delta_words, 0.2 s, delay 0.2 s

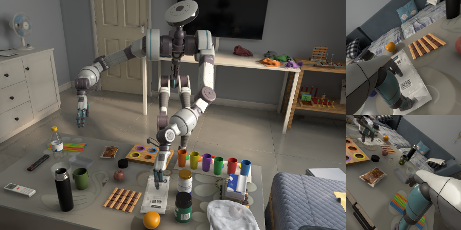R -577 792 1635, 0 100 0, 6 0 -100, 119, tips 21 -24 146, 30 140 147, 6 141 148. L -51 946 1203, -1 100 -2, 8 2 100, 53, tips 21 -8 153, 21 -107 155, 8 -55 93. Camera 967, 1 41 91, 100 -3 0

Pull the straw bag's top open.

R down 1 near 1 tipaway 0t500500500i500500499m500500500 L right 1 down 11 tipaway 0 close 2t501498500i501500500m500500500
